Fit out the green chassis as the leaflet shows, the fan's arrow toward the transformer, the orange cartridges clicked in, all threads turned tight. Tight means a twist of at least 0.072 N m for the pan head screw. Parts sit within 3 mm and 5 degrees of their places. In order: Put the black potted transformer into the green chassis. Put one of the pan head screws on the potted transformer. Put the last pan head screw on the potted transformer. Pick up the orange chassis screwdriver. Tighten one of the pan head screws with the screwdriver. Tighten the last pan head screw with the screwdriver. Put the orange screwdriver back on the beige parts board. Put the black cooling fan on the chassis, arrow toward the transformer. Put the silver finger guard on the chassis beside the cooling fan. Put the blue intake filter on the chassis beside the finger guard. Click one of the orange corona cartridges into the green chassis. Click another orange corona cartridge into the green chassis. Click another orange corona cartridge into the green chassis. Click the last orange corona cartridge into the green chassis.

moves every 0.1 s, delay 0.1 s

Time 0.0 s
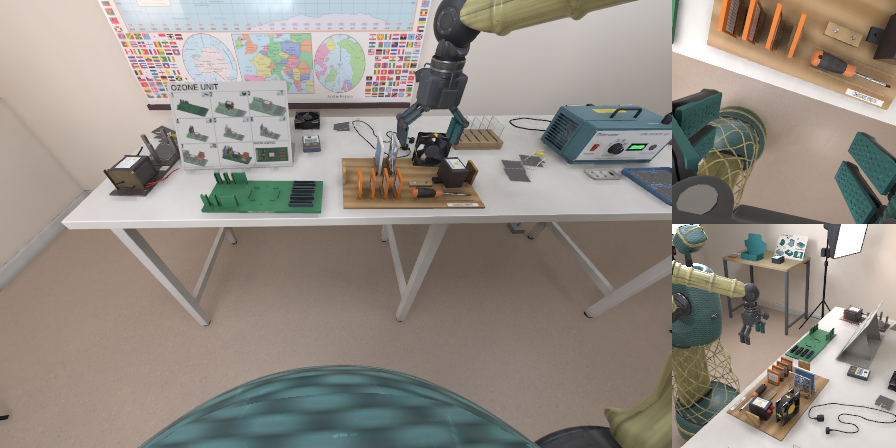C546 R559579392500600500600500505112e627488299

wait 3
Re500496502
Re500493503
R499501500e500492504
Re500492504
Re501490504
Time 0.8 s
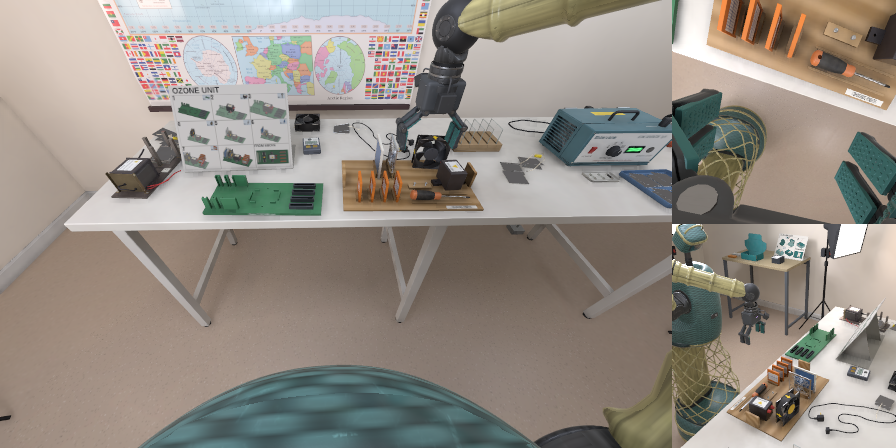C546 R560583393500600500600500505112e627488300

Re501488505
Re501487506
Re500486506
Re500485506
Re500485507
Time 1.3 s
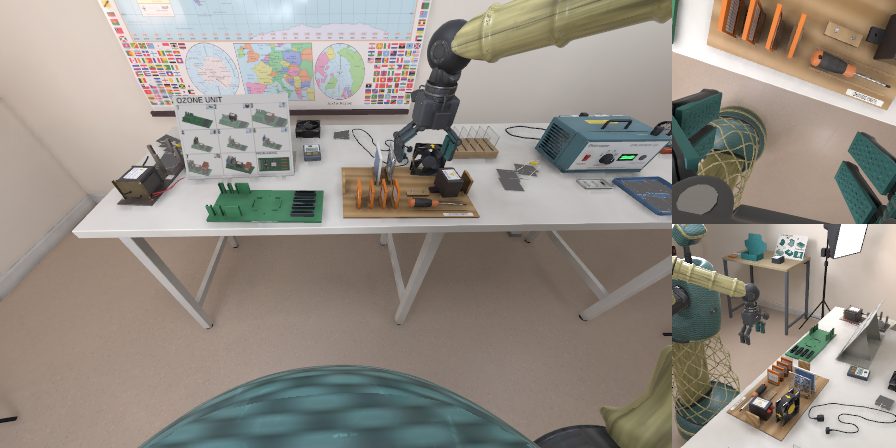C546 R559592393500600500600500505112e627490303

Re500485507
Re499485507
Re499485507
Re499485507
Re499485507
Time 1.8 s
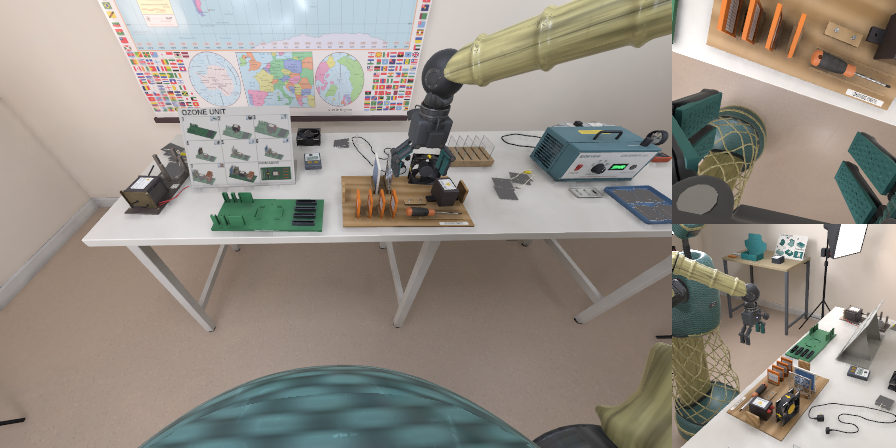C546 R559603392500600500600500505112e627493307

Re499485508
Re499485508
Re499485508
Re499485508
R500499500e499486508
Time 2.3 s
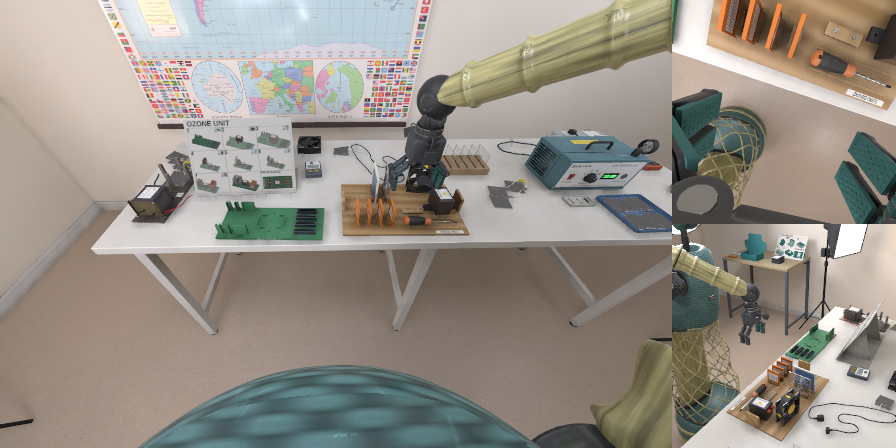C546 R559614392500600500600500505112e626496312

Re499488507
Re499490506
Re499492504
Re499494503
R499498499
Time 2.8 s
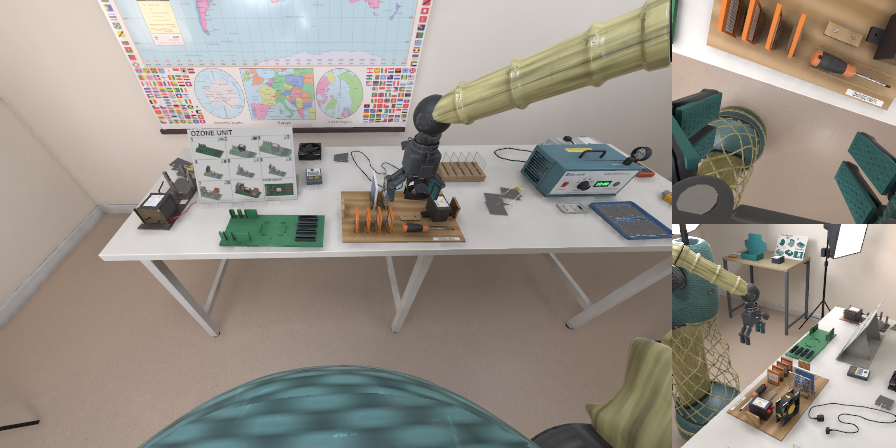C546 R560622392500600500600500505112e625499315

Re500496501
hold
hold
R500500500
hold
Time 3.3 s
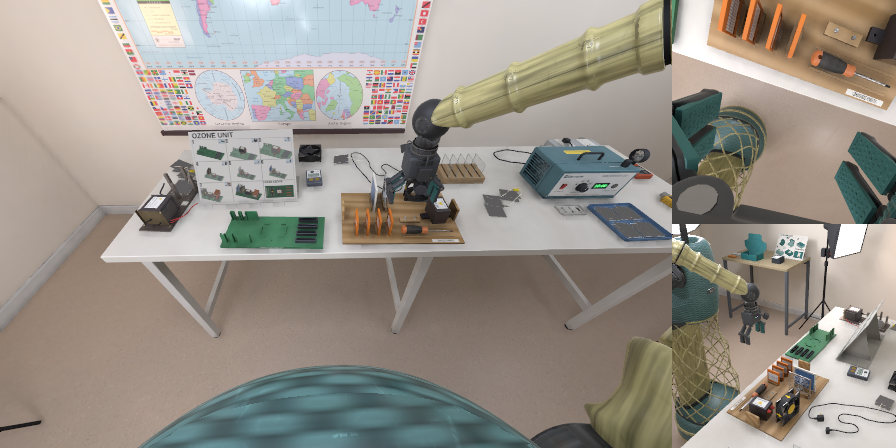C546 R559624392500600500600500505112e625500316

hold
B500500501
B500500511
B500500528
R497500501 B500500544
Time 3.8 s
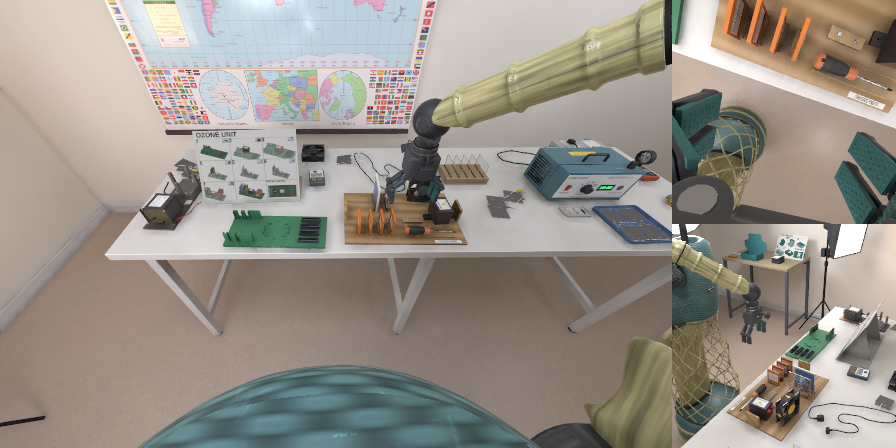C546 R559623393500600500600500505112e625500316

B500500553
R496500501 B500500553
B500500545
R501499498 B500500529
hold
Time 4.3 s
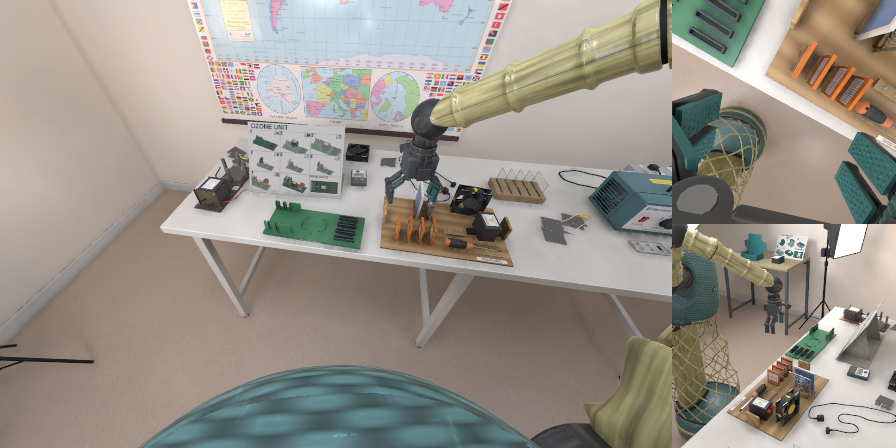C546 R559624392500600500600500505112e625500316

R503499499
hold
hold
hold
hold
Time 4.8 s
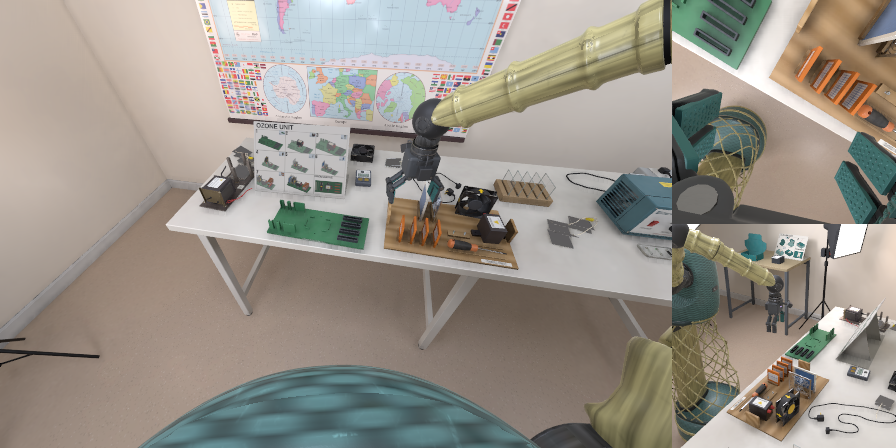C546 R559624392500600500600500505112e625500316

hold
R506502501
R514505503500501500495
R525509506
R537513508500502500492e521514495
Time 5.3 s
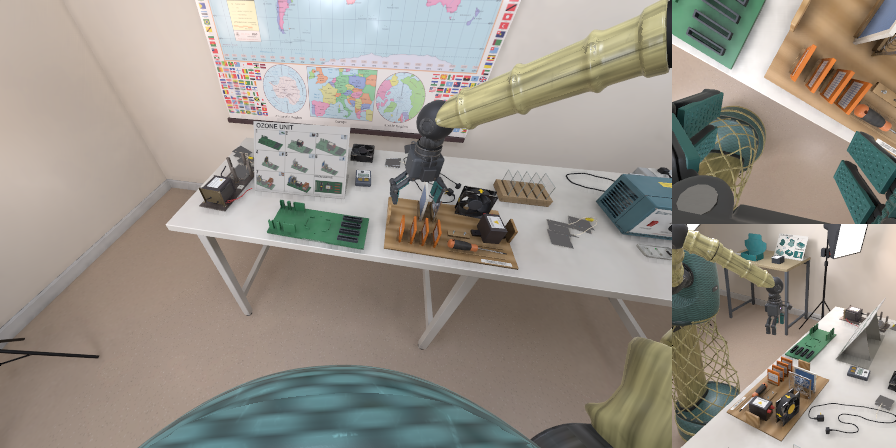C546 R566626394500600500600500505107e628502315

R546516509500503500500e526518494
R549518510500502500496e525518493
R550518511500502500500e523518493
R549517511500503500496e522518493
R550517511e521518494
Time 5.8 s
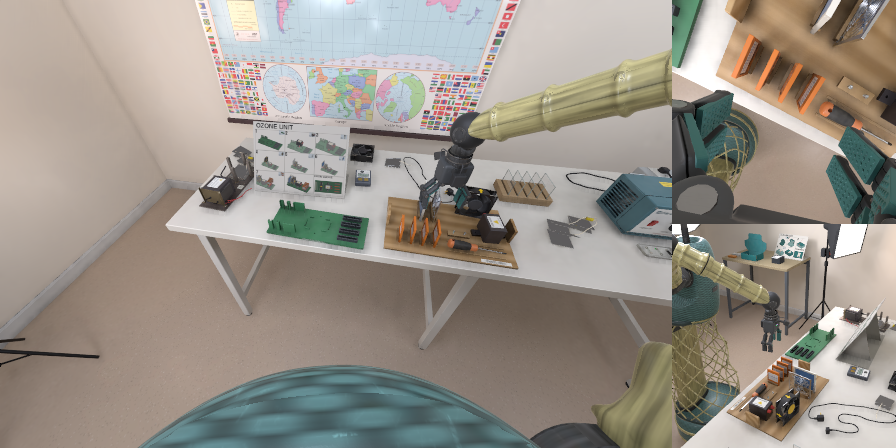C546 R592635399499600500600501500094e642512311

R549517510501502499496e519518495
R550518510500503499500e518519495
R549518511500503499496e516520496
R549518511e515519496
R549518510501502499495e514520498
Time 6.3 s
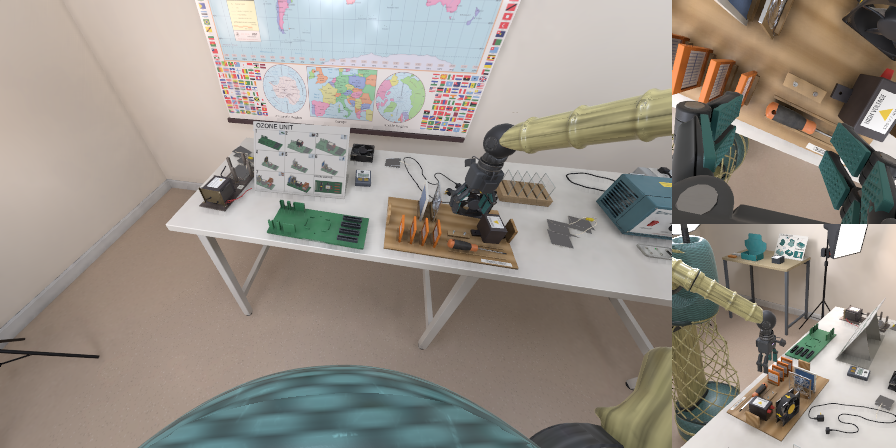C546 R620646405499600499600500496086e652523309

R549517511501503500500e513520498
R549517511500503500497e512521499
R546516510500502499500e510520501
R541514509501502499500
R528509507
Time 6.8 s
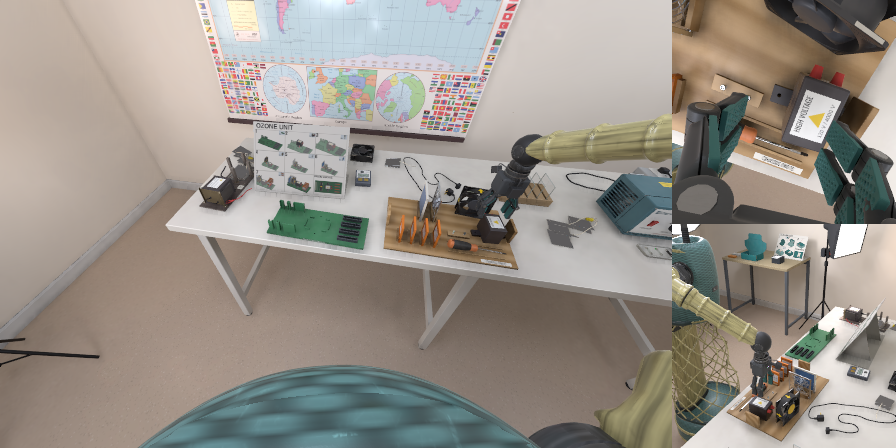C546 R646655410499600499600501491077e658535308

R517505503
R506502501
R501500500500501499500
hold
R499498500500500500500
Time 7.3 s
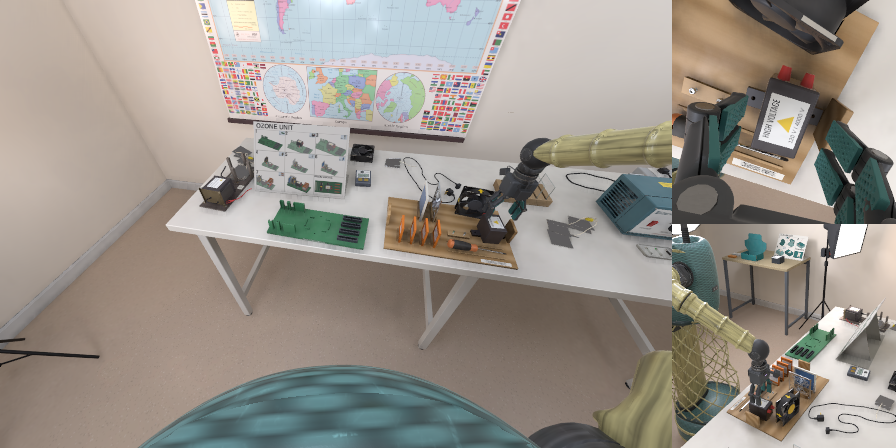C546 R651657412500600500599500490077e658536309

R499499500
hold
hold
hold
R498498500
R497498500
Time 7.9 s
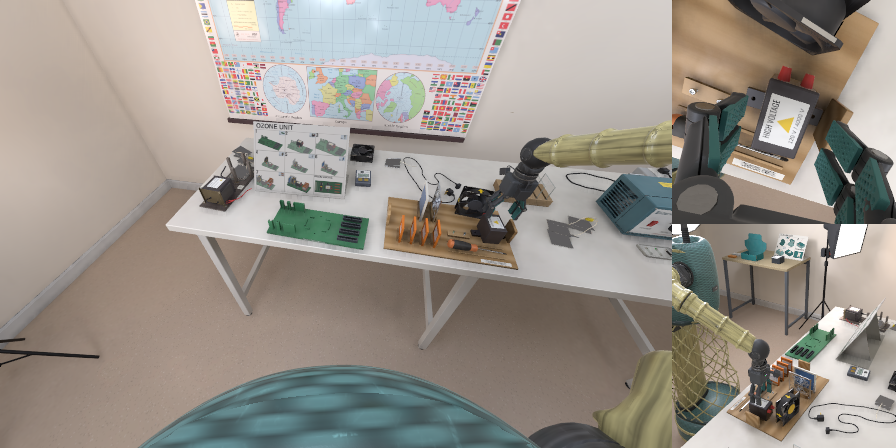C546 R651657412500600500600500490077e658536309

hold
hold
hold
R499504499
R500509498
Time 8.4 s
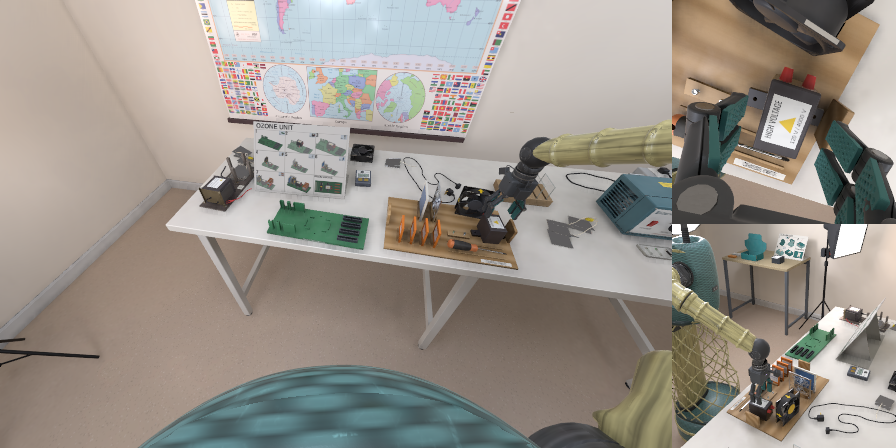C546 R650657412500600500600500490077e658537310

R500516497500501500500
R501521498e501510504
R501524498e501512504
R500523498e500512506
R499519499e499509506
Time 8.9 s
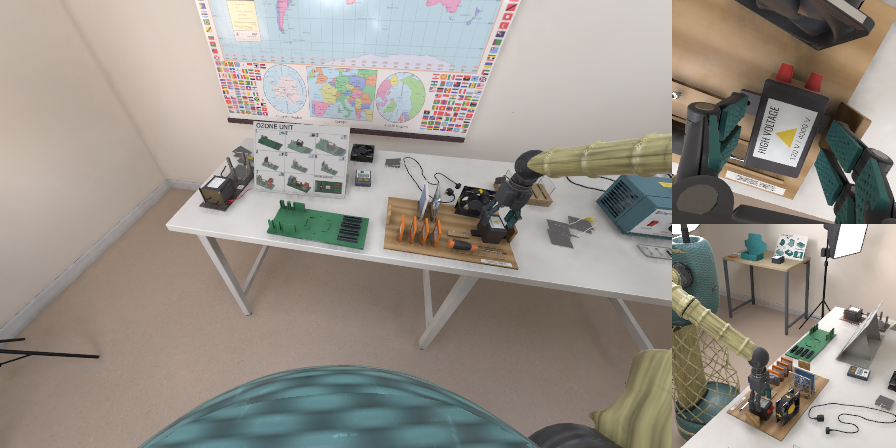C546 R651669411499600499599500489077e658542312

R499514500e499507505
R499511499e499506504
R499507499e499503502
R499504499e500502501
Re500500500
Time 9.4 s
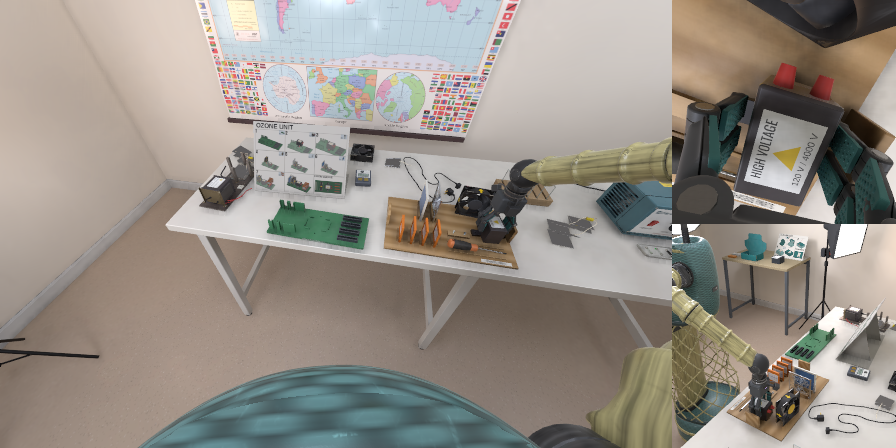C546 R651674411500600500599500489077e657544314

hold
R499499500500500499471
hold
hold
hold
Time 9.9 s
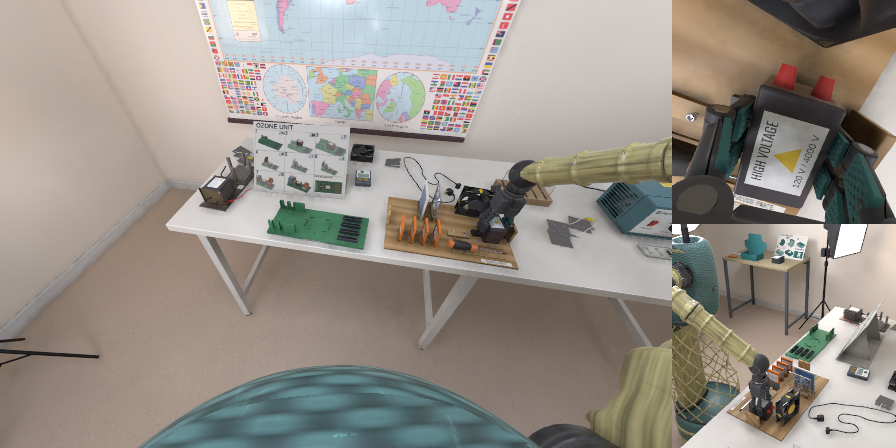C546 R651674411500600500599500489058e657544315

hold
hold
R499492499
R499484499
R499467500e505488488
R498452500
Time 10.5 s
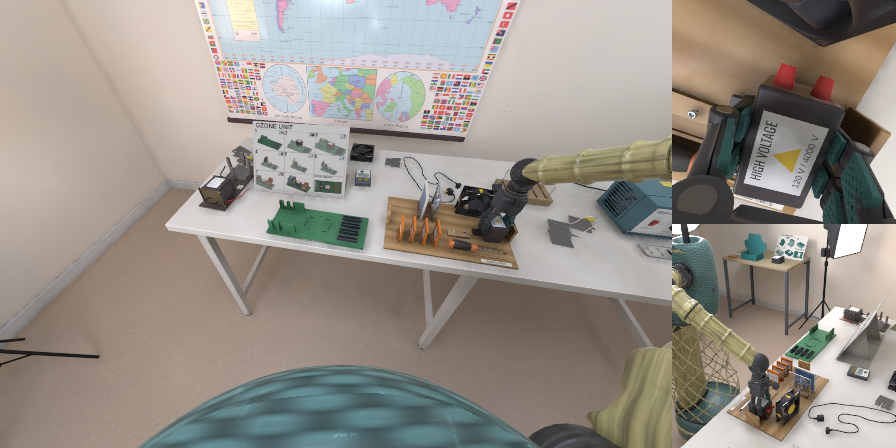C546 R650670410500600499599500489058e657541311

R494439500501501500500
R488436500501503500500
R477440501500505500500e496475489
R467448502499507499500e492478495
R456457504500510499500
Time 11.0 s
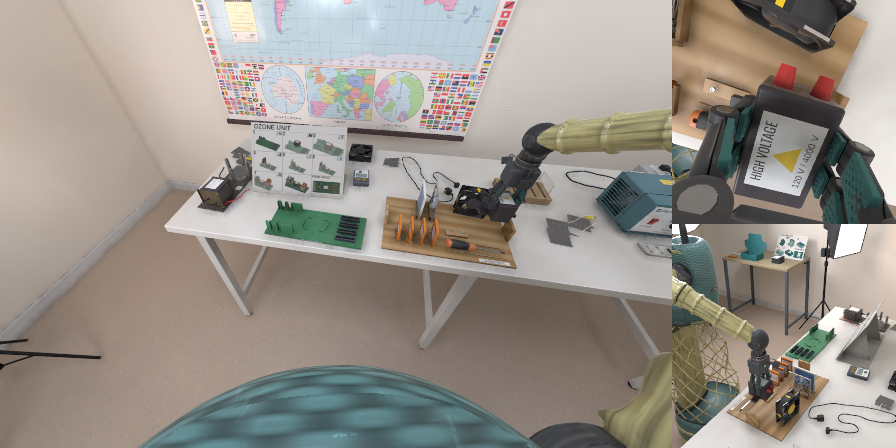C546 R640642410500600499598500482058e651527305

R447465504500513499500
R442476503500514500500e480483512
R439484504500514500500e480488514
R441491504500514500500e479491517
R443492504500515500500e478491517
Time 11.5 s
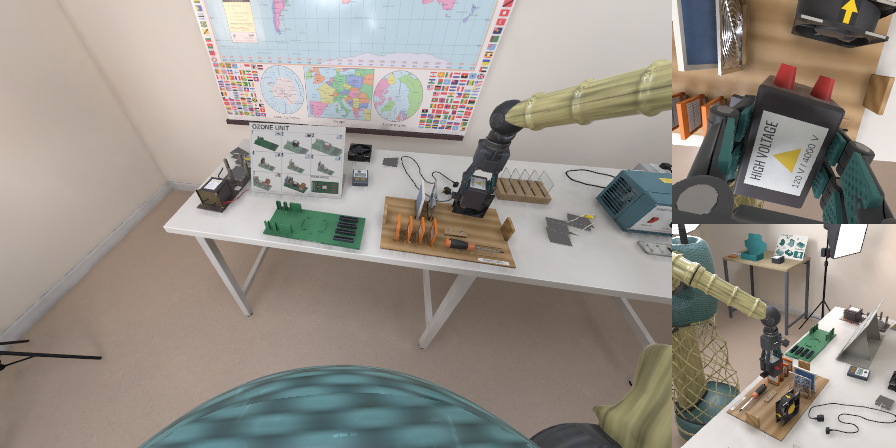C546 R611633413500600499590500457058e635514313

R444493504501515500500e476491517
R447493504501515500500e474491516
R450494503500515501500e472491517
R453496503500515501500e468490517
R454497504500515501500
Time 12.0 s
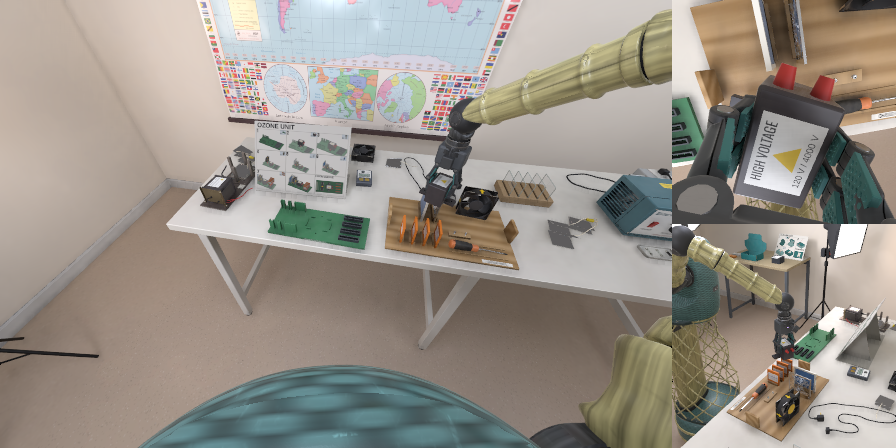C546 R586632416501600500574499433058e623507323

R449494504500515501500
R442491504501515500500e459488516
R441491503501514499500e458491515
R442492503500514500500e457492514
R446493504500515500500e456493513
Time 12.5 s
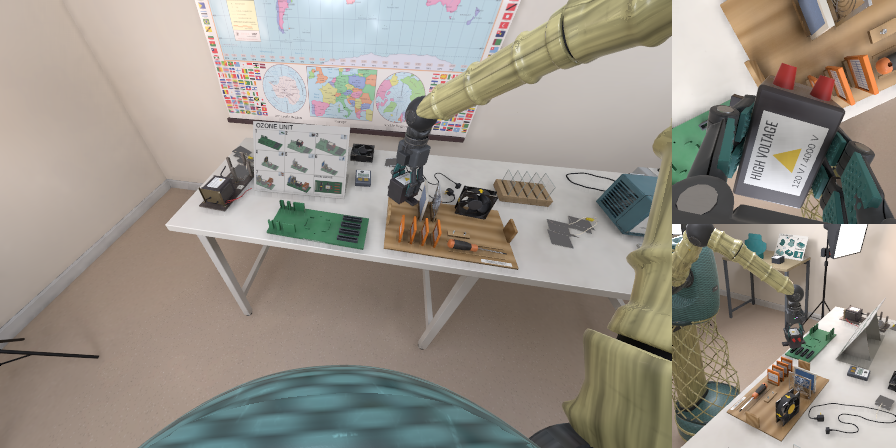C546 R556630418500600499553499415058e601501332

R449494504501515500500e456494511
R448493504501515500500e456495509
R445492503501515500500e455496509
R444492503500515500500
R445493503500514500500
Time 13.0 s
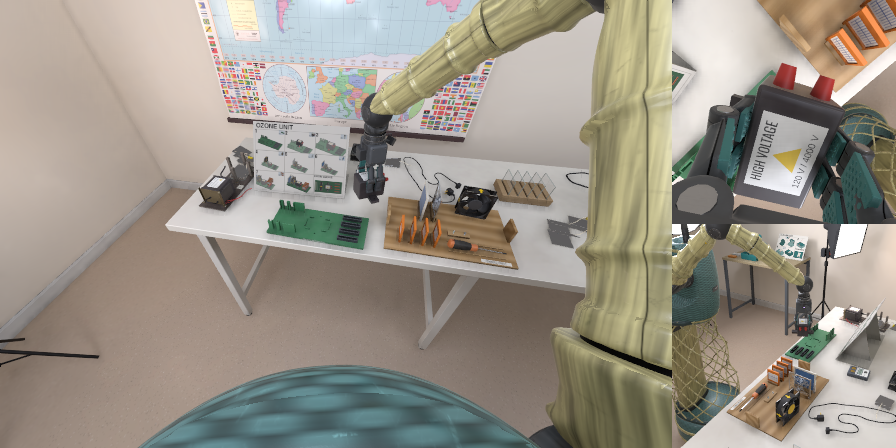C546 R527630421500600500526500403058e575499338

R447493504501514500500e455501505
R447494504501515500500
R447495503501515501500
R446500503501514500500
R448507504500514500500e456515507
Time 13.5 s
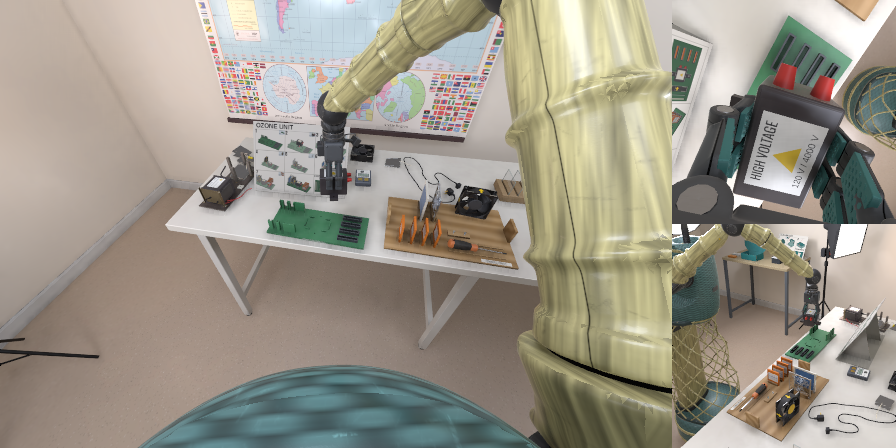C546 R497629423500600500498500400058e549501340

R454520504500513500500e462521510
R464530503501510501500e466524512
R476536501501507501500e473526513
R486536501501504500500e482526512
R494530500501502500500
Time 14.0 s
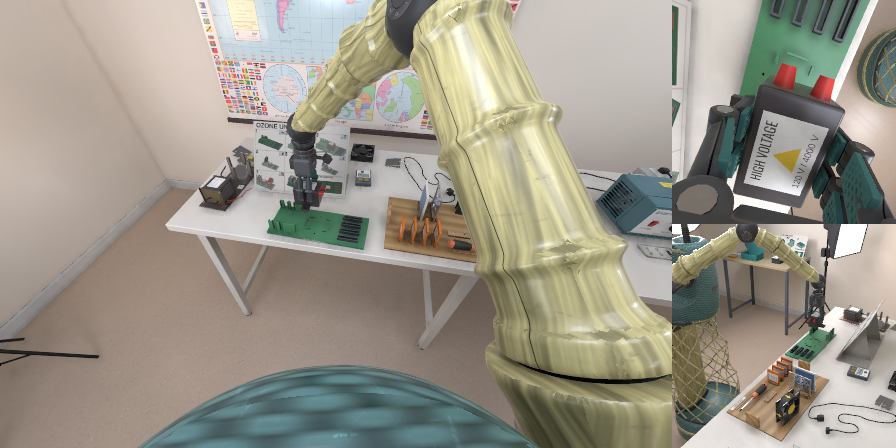C546 R479647425500600500481500402058e532515346

R499522500
R502512500
R502507498
R501502499
R500499499
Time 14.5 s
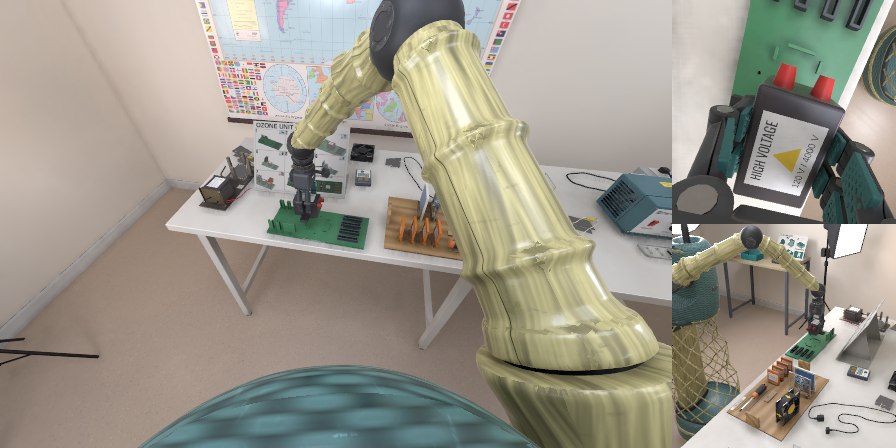C546 R478657425500600500480500402058e529521349

hold
hold
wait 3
R501495499
R502495498
hold
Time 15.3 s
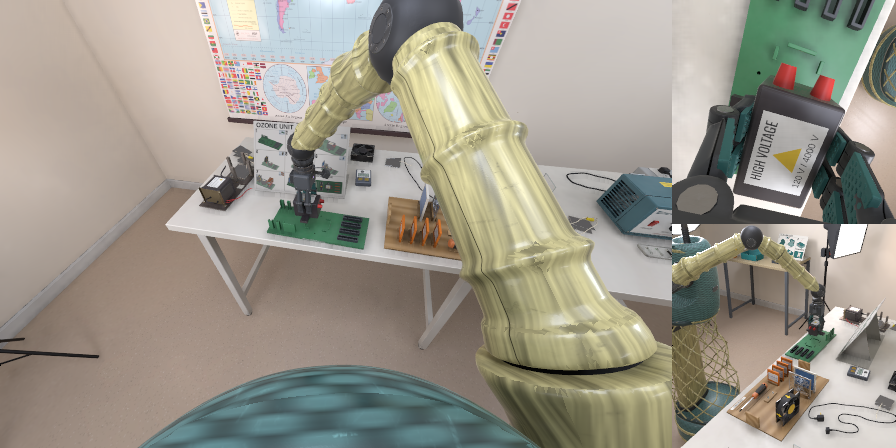C546 R479657425500600500480500402058e530521348

hold
hold
R503498499
R508501498
R515506496500501500500
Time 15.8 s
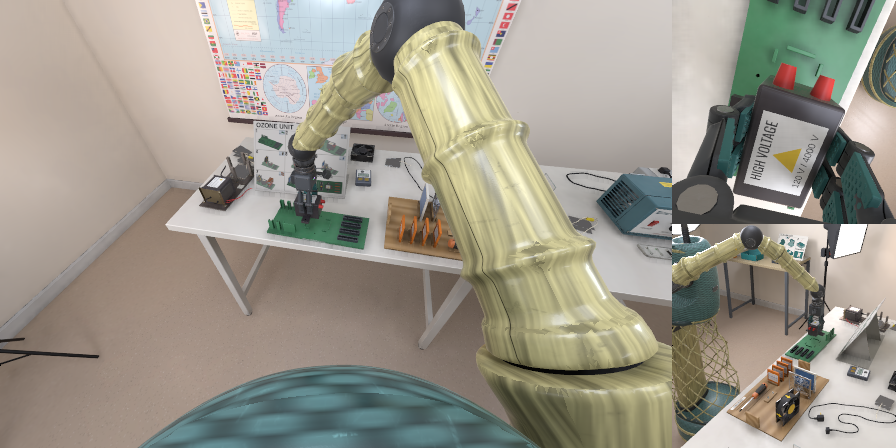C546 R481658425500600501480501402058e530521349

R520510495
R516515496500501499500e506508507
R508517498
R502514498
R500507499
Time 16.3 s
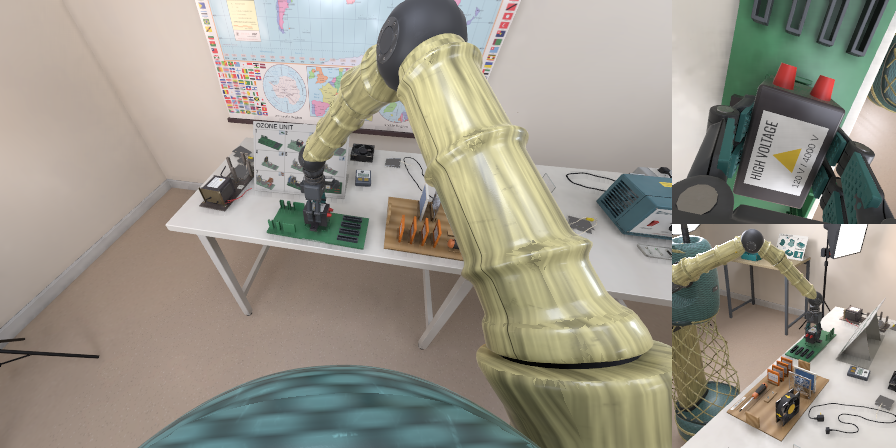C546 R487669423501600500479500402058e532525351

R500500499
hold
hold
hold
hold
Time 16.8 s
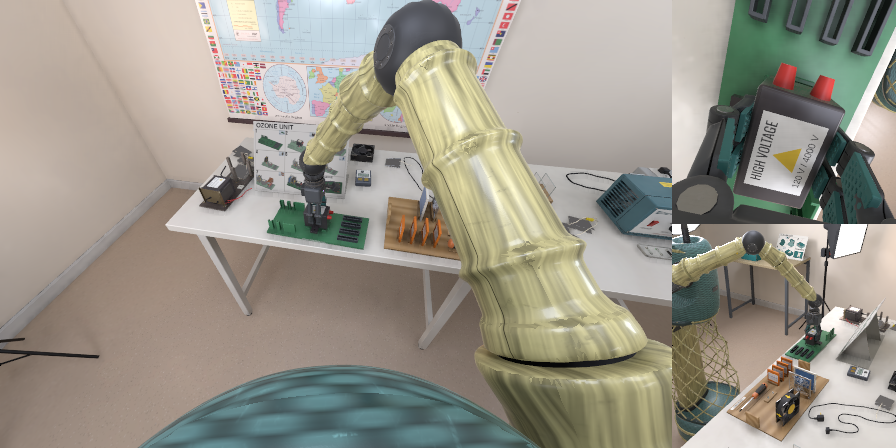C546 R487670423501600500479501402058e532526352

R500497498
R500499498
R500500499
R500499500
R499500499
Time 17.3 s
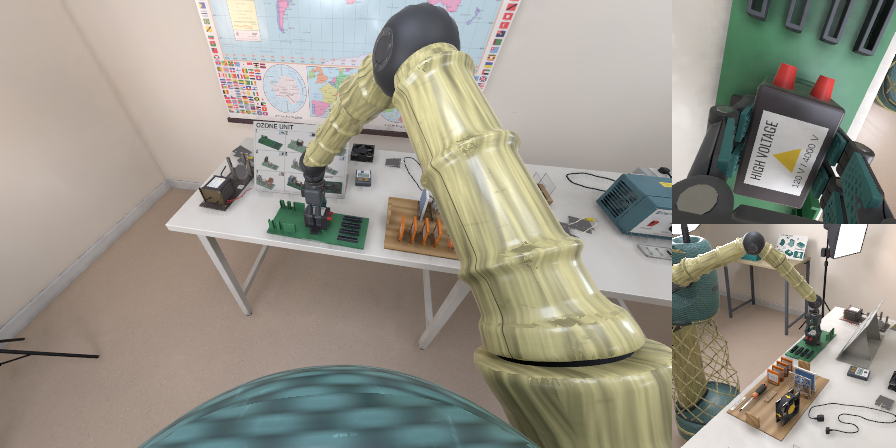C546 R487672423501600500479500402058e532527352

R499500499
R500499499500500501500
R500499499
R500499499
R500496499500500500500
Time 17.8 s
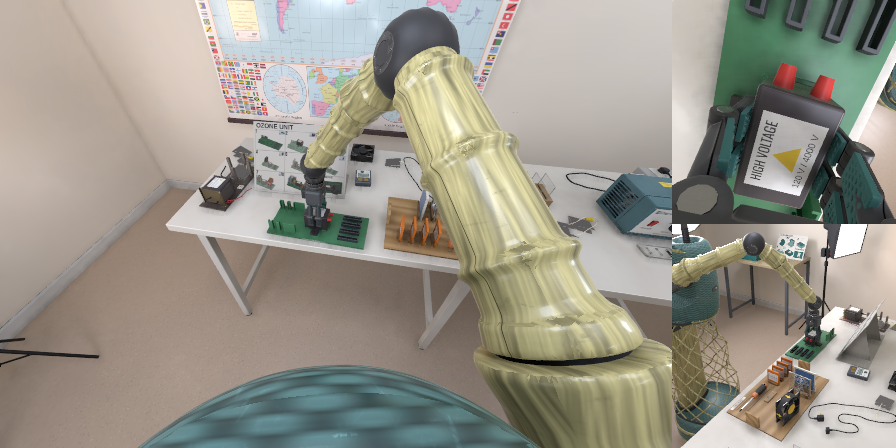C546 R487673423500600500479500402058e532528353

R499496499
hold
hold
hold
hold
R500495499
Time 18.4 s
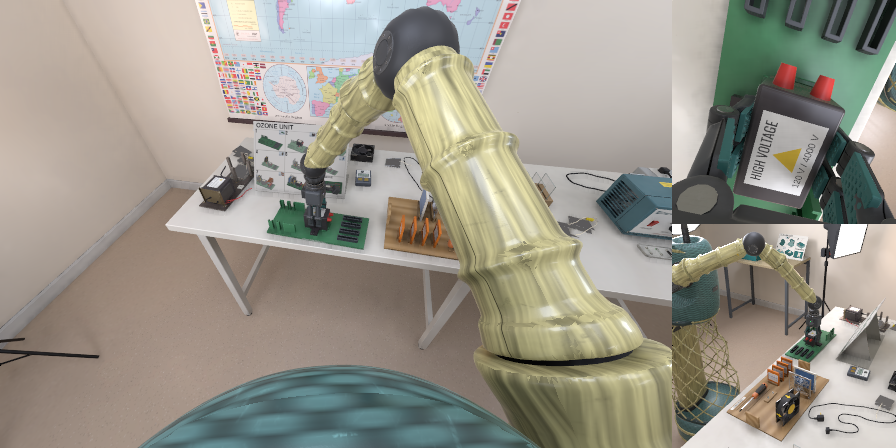C546 R487673423500600500479500402058e532528353

hold
hold
hold
R500495499500500500512
R500499499
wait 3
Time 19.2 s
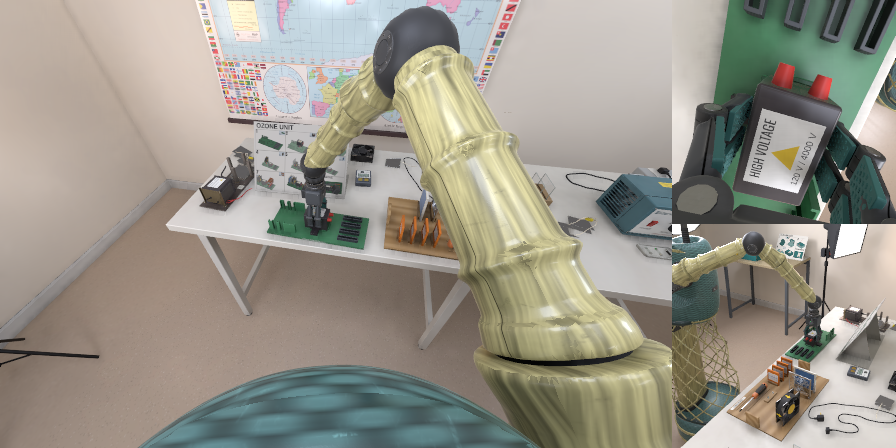C546 R487672424500600501479501402070e532528353

hold
hold
R499496499
R499490500
R501478500
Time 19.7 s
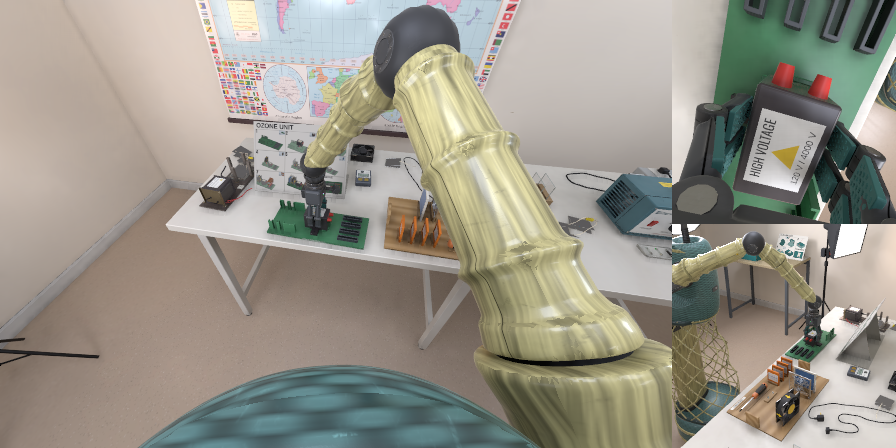C546 R487671423500600500479500402070e532526352

R503465499500499499497
R510456498e514470487
R518453497499499500495
R530457497499499500500
R539466497500498500496
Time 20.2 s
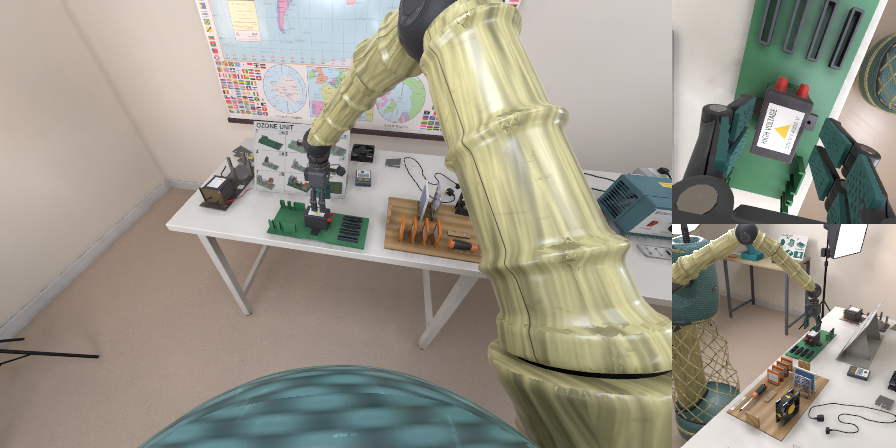C546 R495649423501600501480501402065e540510345

R546476495500497500500e538478490
R551486495499497500497e541484493
R554493495499498500500e540488494
R554496495499497500496e538491494
R553497495499497499500e538493493
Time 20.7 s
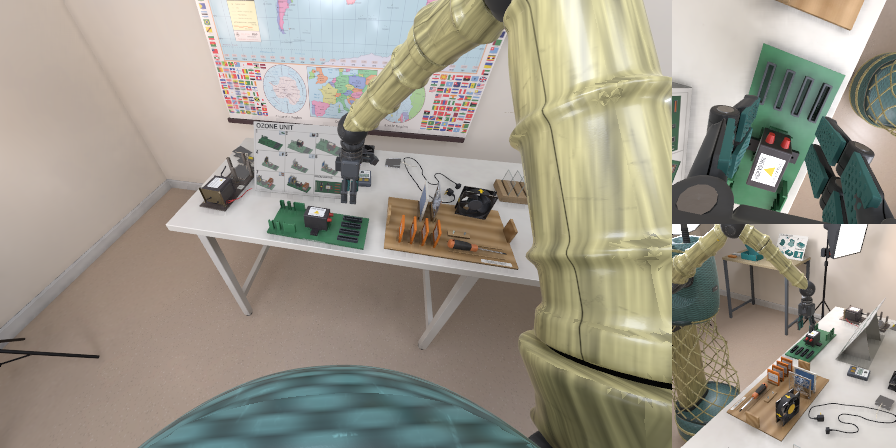C546 R522641420500600500486500401053e561501340

R553496495500497499497e538494492
R553497494500497500500e537494491
R554498494500497500496e537495490
R553497495e537497490
R554497495499498499496e537498490
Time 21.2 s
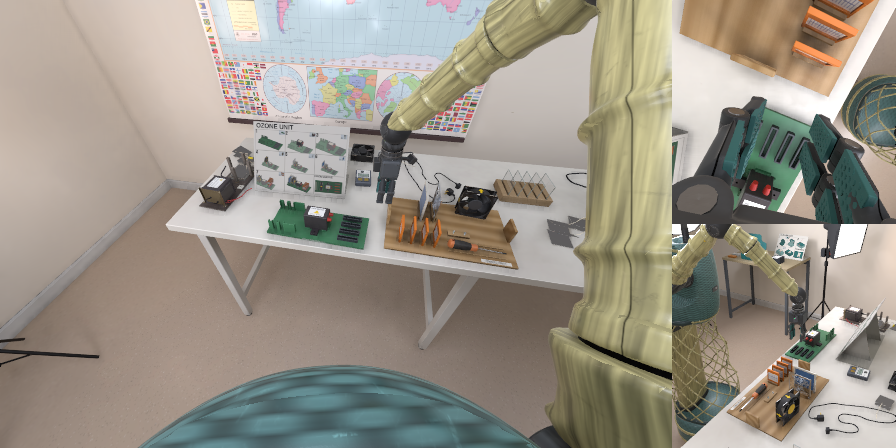C546 R552640417500600501491501400046e583498335

R553497495499497499500e537499489
R553497494500497499497e537500487
R553497494500497500500
R554497495500497500496
R553497495500497499500e534503486
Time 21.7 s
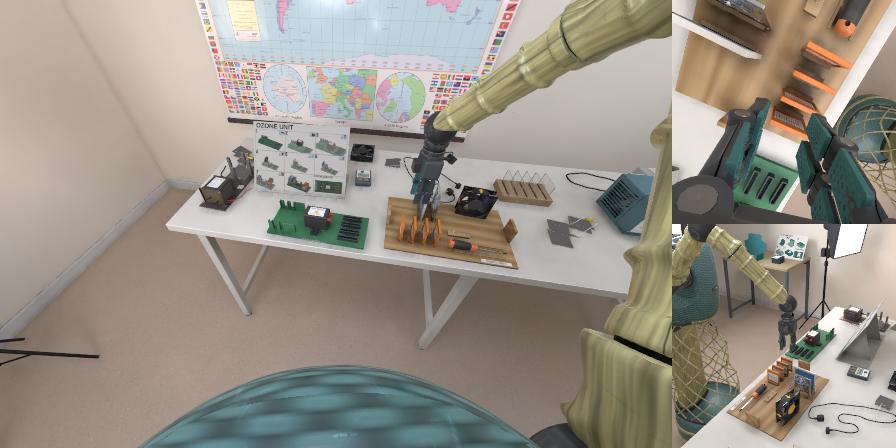C546 R581638414500600500497500400034e604499328

R553497495500497499497
R553498495500497500500
R554498495500497500496e533507485
R552502495500497499500e532510486
R551508495500498499500e530513489
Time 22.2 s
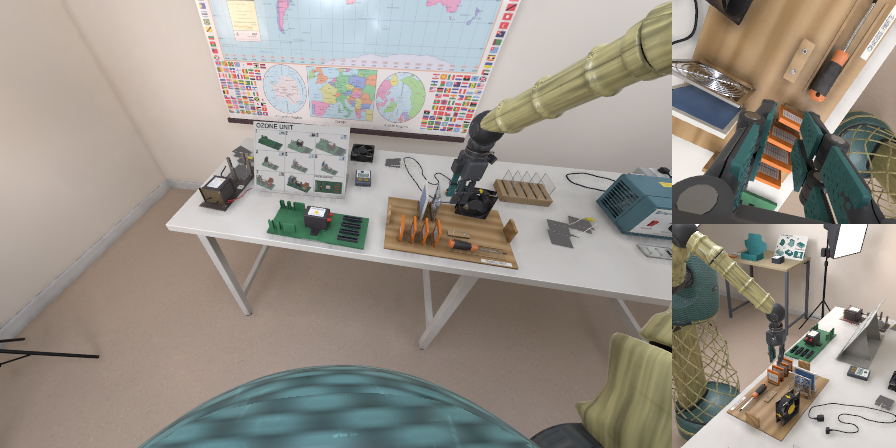C546 R611638411500600500503500400027e623502320

R547519495499498499500e526518495
R540530496500498499497
R529539497500498500500
R518541499
R509536499e505522513
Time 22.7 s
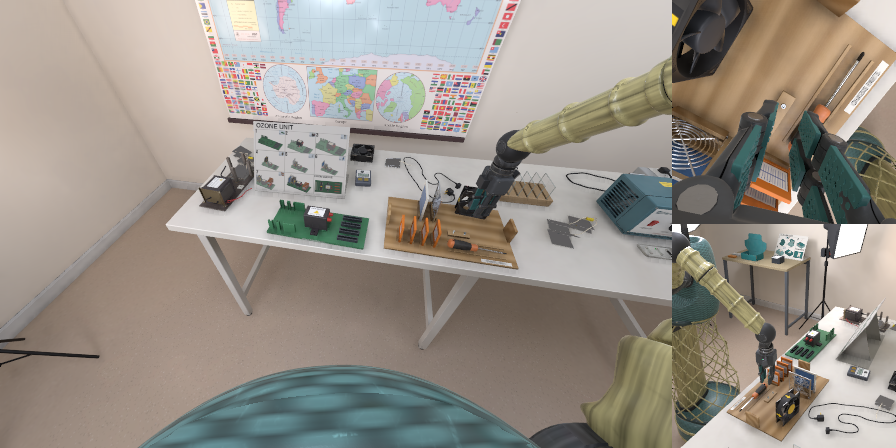C546 R630655409500600499506499400024e633515321

R503529499e502517511
R500520499501500499500e500511508
R499513499
R499507500
R499504500
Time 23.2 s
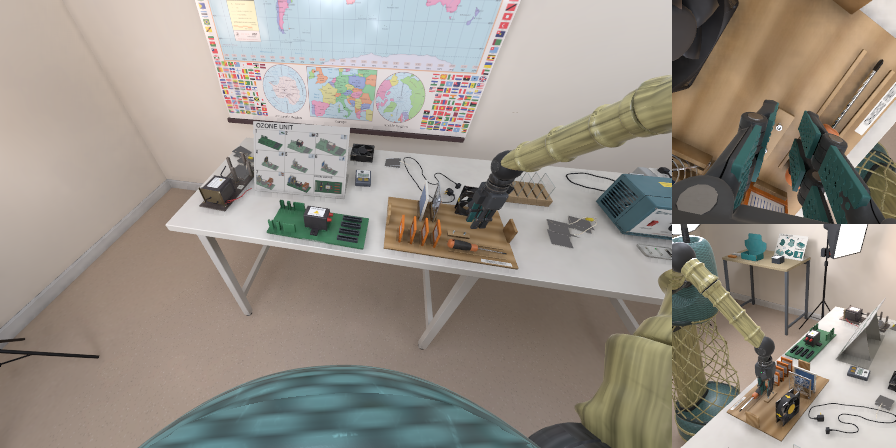C546 R632666409501600500506500400024e634521325

hold
hold
R499499500
hold
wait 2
R499504499
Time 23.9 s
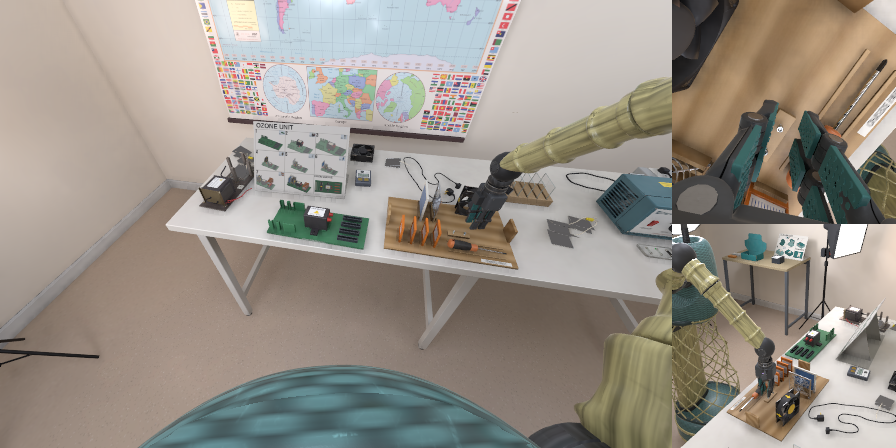C546 R632666409501600500506500400024e634521326

R499509499
R499516500
R500519501500500501500
R500518500
R500514499
